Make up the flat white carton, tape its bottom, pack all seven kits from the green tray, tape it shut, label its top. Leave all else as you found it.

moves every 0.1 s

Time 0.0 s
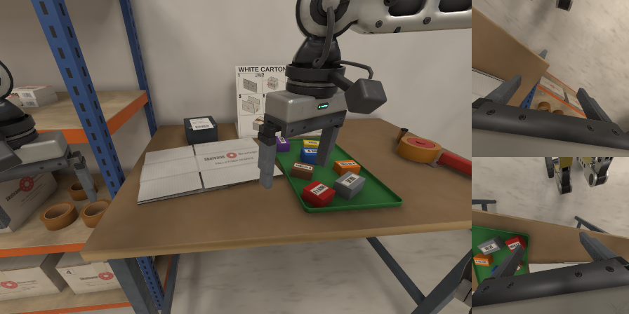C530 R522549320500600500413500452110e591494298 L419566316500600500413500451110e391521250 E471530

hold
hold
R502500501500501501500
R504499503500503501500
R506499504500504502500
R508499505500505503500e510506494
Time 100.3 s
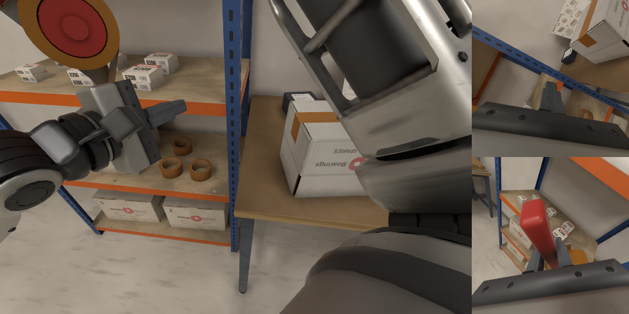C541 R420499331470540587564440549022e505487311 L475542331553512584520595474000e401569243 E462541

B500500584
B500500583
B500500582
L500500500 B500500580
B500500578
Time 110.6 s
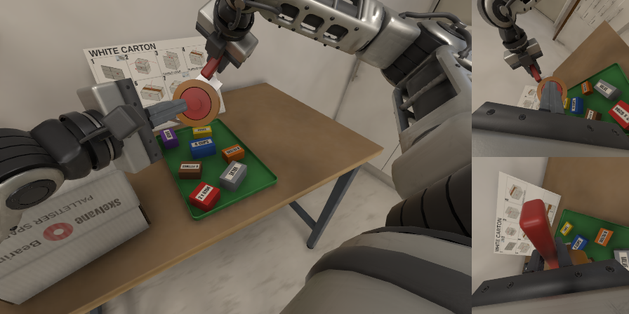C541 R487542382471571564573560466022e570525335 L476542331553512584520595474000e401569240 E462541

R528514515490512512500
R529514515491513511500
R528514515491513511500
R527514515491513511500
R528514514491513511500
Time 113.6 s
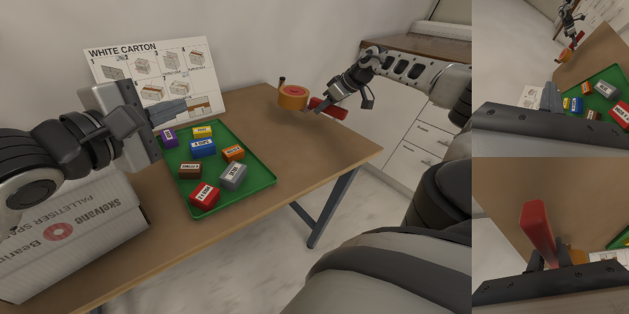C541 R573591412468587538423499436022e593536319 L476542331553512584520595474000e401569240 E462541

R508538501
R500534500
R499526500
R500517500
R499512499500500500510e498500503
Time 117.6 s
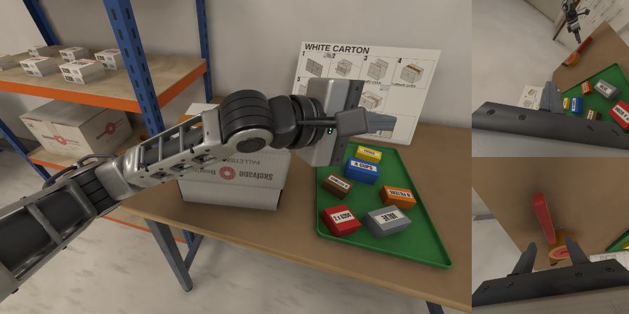C541 R680589295506587550401500512056e627535216 L555542316597512520495595468000e438569308 E508541

R494499506500494499500 L490497503503501501500
R488499512500488497500 L482494506506501502500
R487498514500484496500 L477492508506501503500
R489499512499482496500 L477491507506502503500
R490499510500482496500 L477491507506502503500
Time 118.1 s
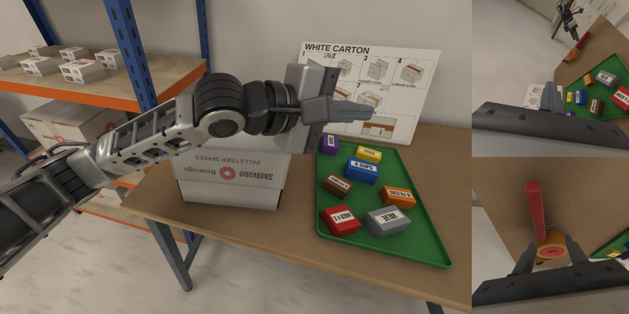C541 R675589300499587550401505489056e627535219 L546538319597514519491597477000e428563309 E508541

R490499510501482496500 L477492507506502503500e473479500
R490499509501482496500 L478491507507502503500e474479499
R490499510501482496500 L478492507507502503510e475481497
R490499510501482496500 L477492507506502502506
R490498510502482496500 L477491508506502502500
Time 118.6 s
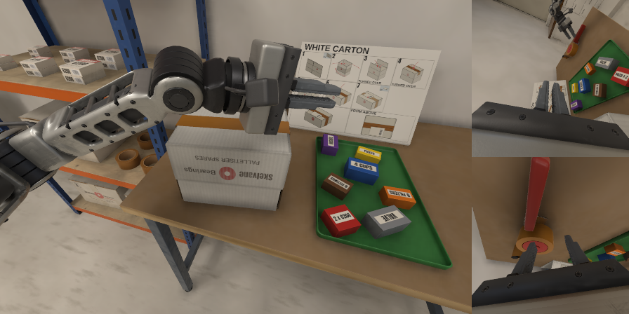C541 R670588305489586549411513457056e628535225 L533534323597517517485598489002e414553308 E508541

R490498510503482496500 L477491508506502503506
R489499510503482496500 L478492507506502503507
R489499510503482497500 L478492507506502503500
R489499509503482497503 L477492507507502503503
R488499509504483496500 L477492507507502502500
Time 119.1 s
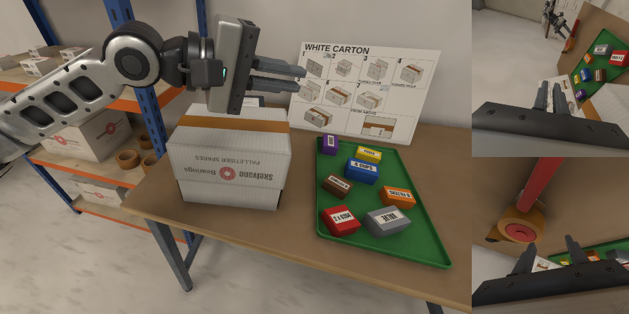C541 R664587311478585548432522430059e627536231 L521529327597520516480598502011e403548303 E508541

R488499510504483496500 L477493508506502502503
R488499509504482496500 L477492508506502503500
R487499510505482497500 L477493508507502503503
R487498509506483497500 L477493507507503503500
R487498509506483496500 L477494508507503503503
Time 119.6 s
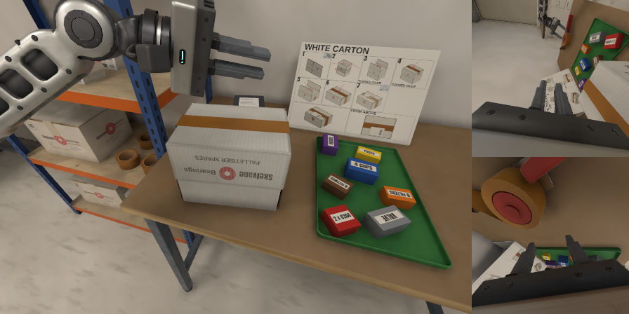C541 R657587316468582547460533415059e627537237 L508525331596523515475596515017e396547299 E508541

R486499508506483496500 L477494508507503502500
R485499509506483497500 L477494508507502502504e491497492
R485499509506483497500 L477495507507503503500e492496493
R485499508507483497500 L477495508508503503503e491498492
R484499508507484497500 L477496508508503502500
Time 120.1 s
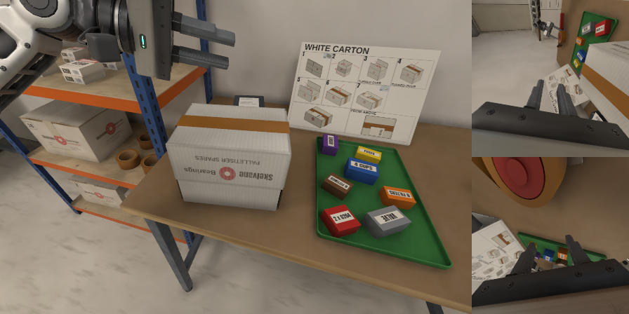C541 R650586320459580544488544411059e626538241 L496523335596525513472592528027e391546294 E508541

R483498508508484497500 L477496508507503502504
R483498508508484497500 L478497508507503503500
R482499507508484497500 L479498507508503503503
R481499507509484498500 L479499507508504502500
R481499507509484498503 L480500507508504502504
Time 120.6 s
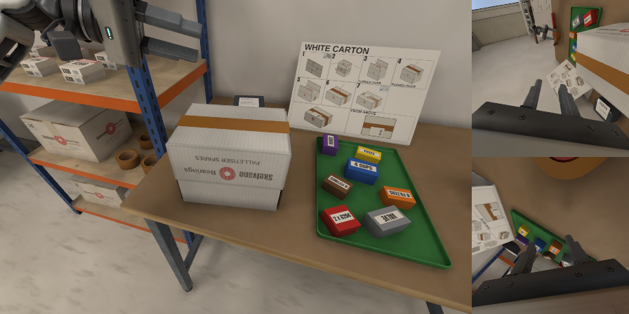C541 R639586325449575542520558421059e625539243 L483521339596528511471585544034e389547291 E508541

R481499507509484497500 L481501507507503502500
R480499507509484497500 L482502507507503502503
R479499507510484498500 L483504506508504502500
R479499507510485498500 L483504507508504502504
R478499506510485498500 L484505507508504502500
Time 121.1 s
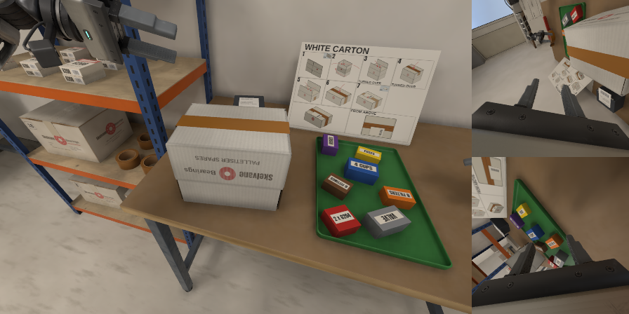C541 R628585329441571539544569442062e625541245 L473522343595530508471576558045e388548290 E508541

R477499506511485498500 L485506506508504502503
R477499506511485498500 L487508505507504501500
R477499506511486498500e500499504 L487508505507504501504
R476499506512486499500 L488510505508504501500
R475498506512486499500 L489511505508504501504
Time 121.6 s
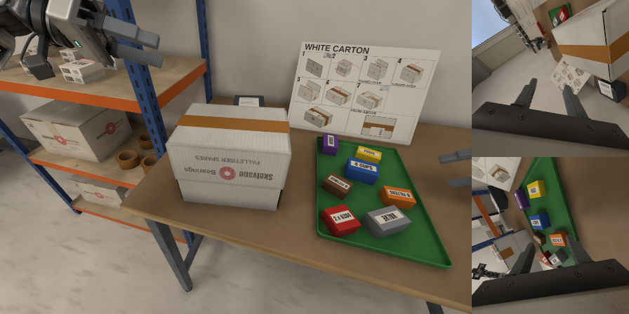C541 R616584332433565535559576472062e624541247 L466526346595531505475566571052e387550289 E508541

R474499505512486499500 L490512505507504501500
R474499505512486499503 L491512505507504501503
R474499505512487498500 L492513504508504501500e499502498
R473499505513487499500 L492515504508504501504
R473499505513487499500 L492517504507504501500
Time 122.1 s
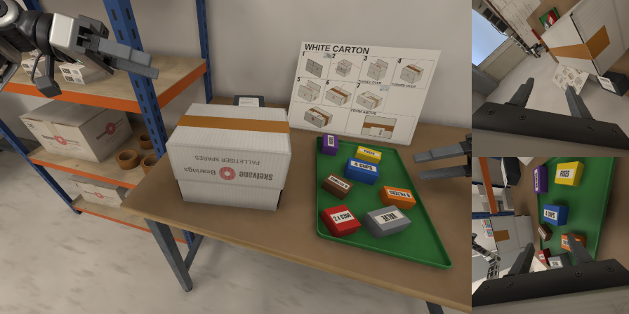C541 R601584335426559531564576507065e623544248 L461534349595532502480555581063e387552288 E508541

R473500505513487499500 L494517504507504501500
R472499505514487499500 L495518503508504501500
R471499504514488500500 L496518503508505500500
R471499504513488500500 L496519503507505500500
R471499505514488500500 L497520503507504500500
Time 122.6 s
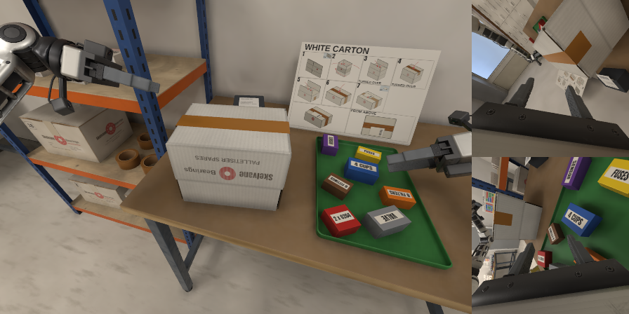C541 R586583338420553527560569540065e622547251 L458543350595532499487542590063e388556288 E508541

R470499504514488500500 L497521503508504500500
R470499504514489500500 L498522502508505500500
R470499504515489500500 L499522502507505500500
R470500504515489500500 L499523503507504500500
R470499504515489501500 L499523503507504500500
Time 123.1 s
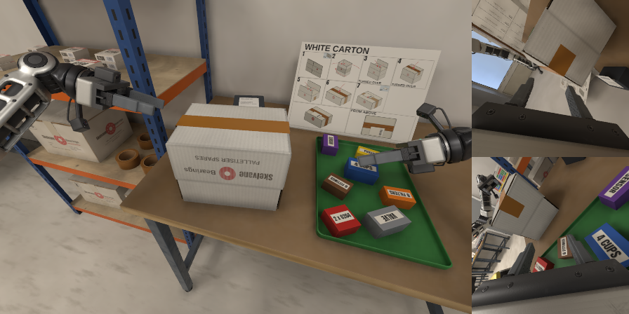C541 R571583340415547523549556567065e619551256 L457554352595532495494530595063e390561288 E508541

R470499504515489501500 L500524502507505500500e503506500
R469499504515490501500 L500524502508505499500
R469499503516490501500e493505510 L500524502508504499500
R469500503516490501500e492505510 L500524502507504499500
R469499504516491501500e490509511 L500524502507505499500
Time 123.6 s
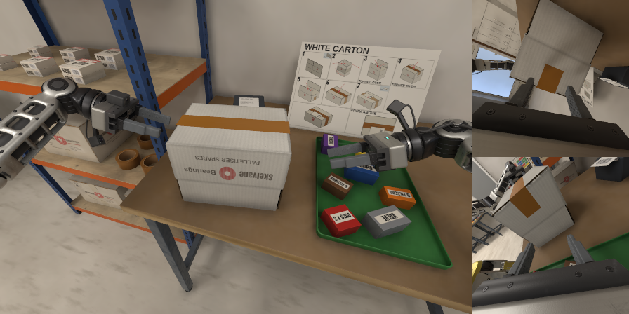C541 R552583342410539518531530590065e615555262 L457568353595531492504515599063e393565288 E508541

R469500504516491502500 L500525502507505499500
R470499504516491502500 L501524502507504499500
R471499504515492502500 L500522502507504499500
R474499503514493502500 L499520502507504500500
R484500502509496501500 L499513501504502500500
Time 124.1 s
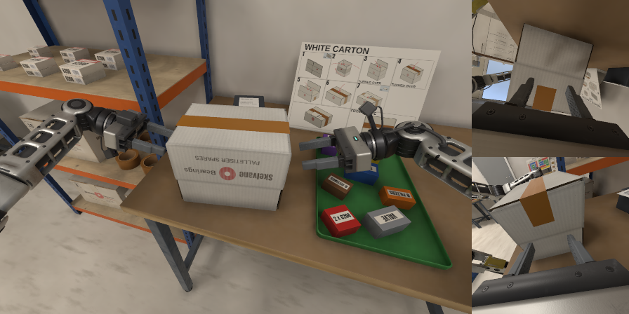C541 R536582344406532513515503599065e608561268 L457581354594531488512501599063e398570289 E508541

R493500501504498500500 L500506500501501500500
hold
hold
hold
R491503500 L514503499501500500500
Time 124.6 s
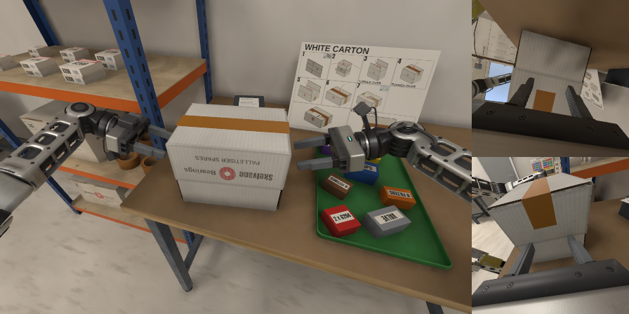C541 R534582344406531513513500599065e607562268 L457582354594531487513501599063e398570289 E508541

R482506500 L526506497
R482506500499501501500 L524505497
R487500501 L514500498499500500500
R493486501494502503500 L507487499493498499500
R497474501487503505500 L504474500487496498500
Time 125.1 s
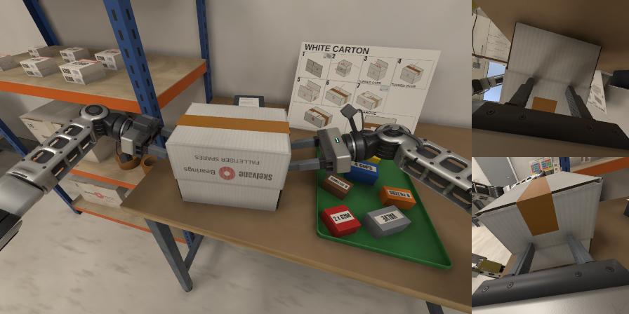C541 R528582345405530513515504599065e605563270 L465582353594530487512504599063e400572289 E508541

R496473501484504507500 L505473500484496496500
R496478501484504509500 L505478500482496495500
R495481501484504510500 L506482500482495495500e497497500
R495483501484503510500 L506483500482495495500
R495484502484503510500 L507484499482496494500
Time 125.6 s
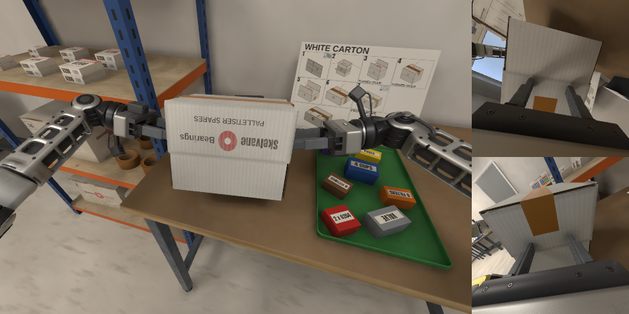C541 R528570345402518511517535592065e606561271 L465570353597519486507534594063e399570291 E508541

R496486502484503509500 L507486500482496494500
R496488502484502509500 L507488499482496495500
R497489502484501509500e498498503 L508488499482497495500
R497490502483501508500 L507490499482497496500
R498492501483501507500 L507492499482497497500
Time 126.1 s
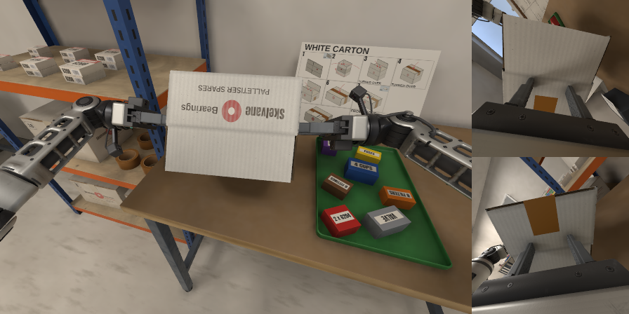C541 R529565346401505511512561579065e605560272 L467564353599505487507560579063e399571290 E508541

R498494501482500506500 L506494499482498498500
R498496502482500504500 L505496499481498499500
R498497501482499503500 L505498499481498501500
R498498500482499502500 L505499499481498501500
R497499500481499502500 L505500499481499501500e495496499
